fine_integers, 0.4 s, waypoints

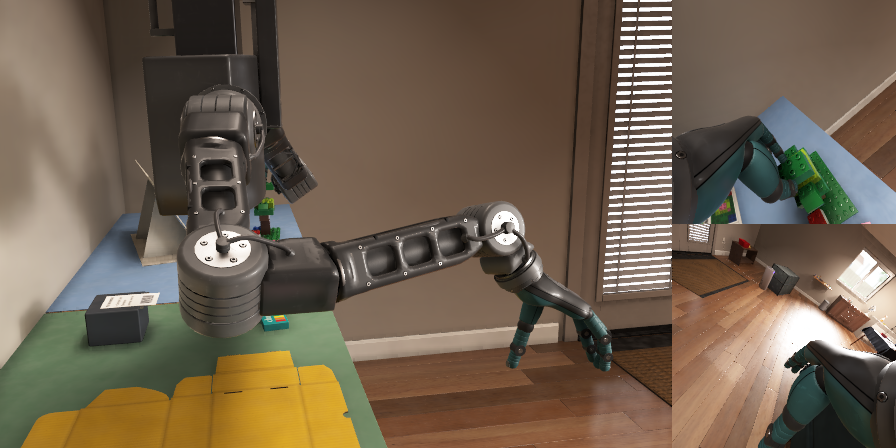R 506 -406 926, 0 0 -100, 100 0 0, 96, tips 15 -12 123, 21 106 124, 4 106 125, -13 107 122. L 21 896 970, -1 0 -100, -1 -100 0, 15, tips 15 -25 124, 15 -67 125, 7 -45 63, -10 -42 56. Base. Camera 169 -1238 1334, 4 97 -23, 100 -5 -3
50588,-40624,92645,-22198,-22219,-18,9600,1497,-1205,12306,2110,10566,12424,396,10634,12532,-1253,10669,12162,2104,89616,97031,31393,-226,-208,1524,1532,-2535,12444,1528,-6662,12536,681,-4455,6252,-994,-4226,5586,0,0,0

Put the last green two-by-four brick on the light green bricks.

50602,-40670,92668,-22212,-22221,10,9600,1492,-1200,12307,2113,10562,12425,393,10631,12533,-1256,10666,12164,1702,92493,95280,31500,-218,-200,17,1620,-3947,12124,1728,-5189,12140,682,-4458,6243,-991,-4230,5578,-6,8,1
